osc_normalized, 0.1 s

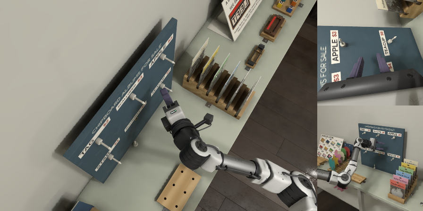R 973 -140 313, 85 -44 -30, -37 -7 -93, 38. Base. Camera 736 147 1162, 26 -27 -93, -73 -68 0

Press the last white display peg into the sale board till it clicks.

[-0.009, 0.069, -0.106, -0.167, 0.039, 0.145, 0.21, 0.000, 0.000, 0.000]
